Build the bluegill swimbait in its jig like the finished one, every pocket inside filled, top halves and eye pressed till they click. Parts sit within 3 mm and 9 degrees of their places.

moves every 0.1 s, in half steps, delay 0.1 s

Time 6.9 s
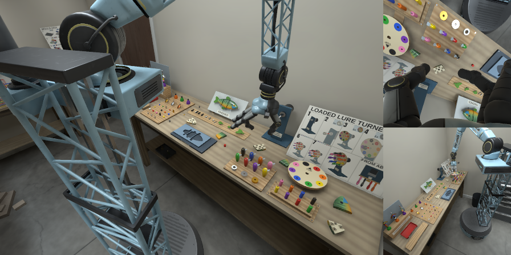C537 R582641427498600500404498528059t500449675i530625657m500532661r470625657e548465398

R512530521501494502500t500511487m500490499
R510530522500494500500t500511485m500489499
R510530522500494500500t500510489m500495500
R512530521500494500500t500509494m500495500
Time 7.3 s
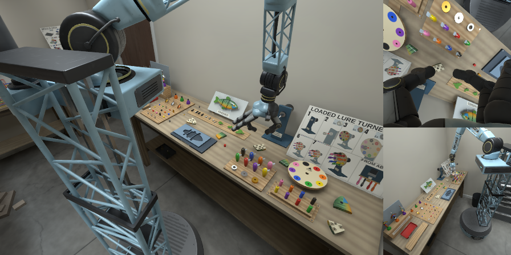C537 R584647431497600501403497524032t500464659i530625657m500520660r470625657e551472400

R512530521501494502500t500507499m500496500
R510530522501494502500t500506501
R510530522500494500500t500505501
R510530522500494500500t500506500
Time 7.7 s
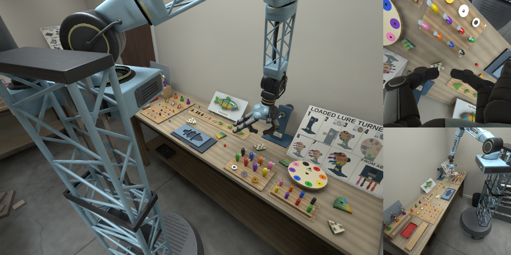C537 R587653435496600501402496520021t500472658i530625657m500517660r470625657e554479402

R510530522500494500500t500506500
R510532522501494502500t500506500
R512532521500494500500t500505500
R511532519500494500500t500501499m500498499
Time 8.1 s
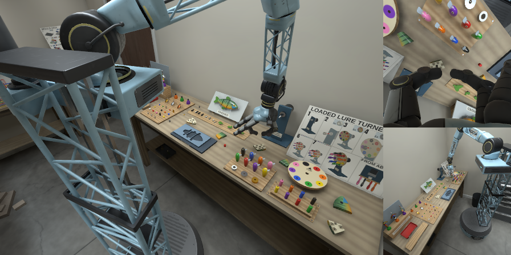C537 R589660440495600500401495516015t500478658i530625657m500516660r470625657e556487404

R510530522502494499500t500505497i500497503m500491496r500497503
R509532520501494502500t500502500i500499500m500500501r500499500
R511530519t500504499i500499501m500497499r500499501
R509532520500496500500t500500501i500502498m500505502r500502498
